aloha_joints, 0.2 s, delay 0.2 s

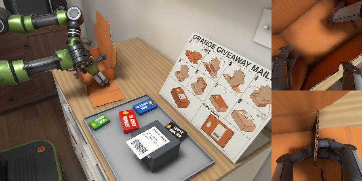R joints -6 -1 90 40 -63 76, 565 -120 5, 49 -3 -87, -3 -100 2, 0, tips 0 -8 128, 12 10 130, -12 8 124. L joints -15 11 85 42 -105 67, 497 18 37, 13 -14 -98, -67 -74 2, 125, tips 0 76 145, 12 -74 147, -12 -58 152. Torso joints 731. Base. Camera 332 -964 624, 34 71 -62, 91 -43 1
[-0.260, 0.194, 1.488, 0.741, -1.830, 1.169, 0.99, 0.000, 0.076, 0.145, 0.012, -0.074, 0.147, -0.012, -0.058, 0.152, -0.102, -0.009, 1.576, 0.707, -1.096, 1.324, 0.00, 0.000, -0.008, 0.128, 0.012, 0.010, 0.130, -0.012, 0.008, 0.124, 0.731, 0.000, 0.000, 0.000]

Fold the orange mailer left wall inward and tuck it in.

[-0.233, 0.192, 1.457, 0.739, -1.821, 1.161, 1.00, 0.000, 0.074, 0.146, 0.012, -0.074, 0.147, -0.012, -0.087, 0.140, -0.101, -0.005, 1.525, 0.725, -1.066, 1.290, 0.00, 0.000, -0.003, 0.126, 0.012, 0.005, 0.128, -0.012, 0.006, 0.129, 0.729, 0.000, 0.000, 0.000]
